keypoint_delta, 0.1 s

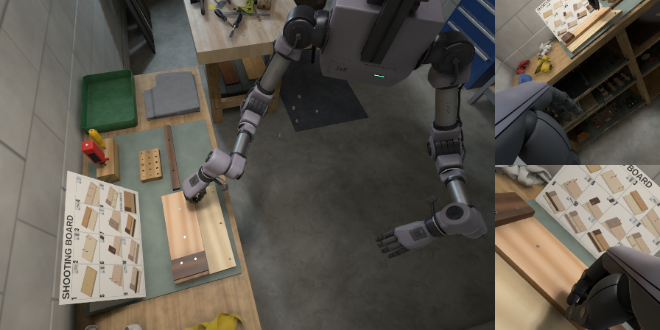R -171 1004 414, 0 100 0, -90 0 -43, 0, tips 15 41 124, 21 55 125, 5 53 126, -12 42 56, -28 39 52. L 532 948 250, 0 100 0, 97 0 24, 88, tips 15 5 124, 25 -98 126, 5 -98 125, -15 -99 122, -38 -94 107. Base. Camera 1109, 2 87 49, 100 -2 0

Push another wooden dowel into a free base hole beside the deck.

R540508468500500500500500499t501509497i500495498m500496498r500500500l500500500 L500500500504500501496500499t501499500i500501500m500500500r500500500l499497499 B500500500
